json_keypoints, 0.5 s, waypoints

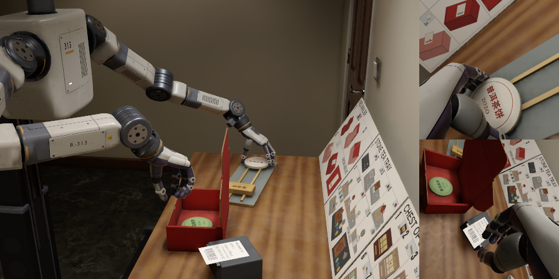R 446 -256 275, 0 0 -100, 57 82 0, 16, tips 15 31 124, 21 62 125, 4 62 125, -12 63 122, -28 65 109. L 593 519 32, -2 -10 -99, -99 16 0, 95, tips 15 8 124, 21 -103 125, 4 -101 125, -13 -100 122, -27 -98 106. Base. Camera 721 -1237 786, -17 92 -35, 99 17 -2
{"right": {"points": [446.4, -255.3, 394.8, 436.2, -270.4, 274.9, 456.7, -241.0, 274.8], "thumb": [15.4, 31.4, 124.0], "index": [20.7, 62.3, 125.2], "middle": [3.9, 62.1, 125.4], "ring": [-12.5, 63.1, 121.8], "little": [-27.7, 64.7, 109.3]}, "left": {"points": [595.2, 531.4, 151.5, 536.4, 528.5, 32.2, 649.9, 510.0, 32.1], "thumb": [15.1, 8.2, 123.9], "index": [21.2, -102.8, 124.9], "middle": [3.9, -100.8, 124.9], "ring": [-12.6, -99.8, 121.6], "little": [-27.3, -97.7, 105.8]}, "base": [0.0, 0.0, 0.000]}

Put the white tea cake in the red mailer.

{"right": {"points": [446.2, -256.1, 395.7, 435.7, -270.9, 275.8, 456.4, -241.9, 275.7], "thumb": [15.4, 31.3, 124.0], "index": [20.7, 63.1, 125.2], "middle": [3.9, 62.0, 125.4], "ring": [-12.5, 63.2, 121.8], "little": [-27.6, 64.3, 109.5]}, "left": {"points": [595.2, 531.5, 157.5, 545.1, 527.1, 38.2, 641.2, 511.4, 38.1], "thumb": [16.0, -24.8, 126.9], "index": [20.1, -85.5, 129.0], "middle": [4.6, -89.6, 126.3], "ring": [-12.7, -99.2, 121.6], "little": [-27.4, -98.4, 105.5]}, "base": [0.0, 0.3, 0.000]}
